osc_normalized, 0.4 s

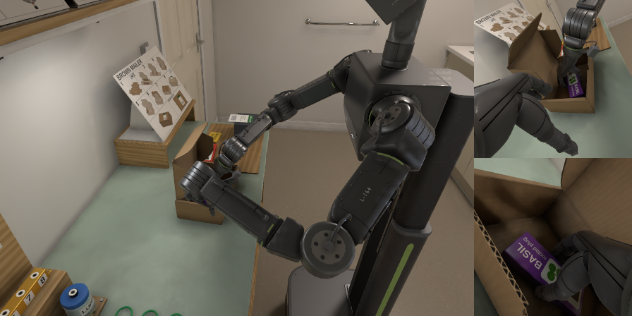R 559 11 870, 0 0 -100, 95 31 0, 45, tips 12 7 104, 17 65 105, 3 64 105, -11 63 102, -23 61 92. L 519 198 1021, -11 -17 -98, -50 86 -9, 81, tips 13 10 103, 18 -89 104, 3 -89 106, -11 -90 102, -24 -88 86. Base. Camera 346 826 1599, 11 -82 -56, -99 -13 -1

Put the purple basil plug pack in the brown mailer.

[0.000, 0.000, 0.000, 0.000, 0.000, 0.000, -0.18, 0.000, -0.131, 0.013, -0.002, 0.078, 0.014, 0.000, 0.042, 0.008, -0.002, 0.026, 0.002, 0.000, 0.017, 0.000, 0.000, 0.000, 0.000, 0.000, 0.000, 0.000, -1.00, 0.000, 0.000, 0.000, 0.000, 0.000, 0.000, 0.000, 0.000, 0.000, 0.000, 0.000, 0.000, 0.000, 0.000, 0.000, 0.000, 0.000, 0.000]
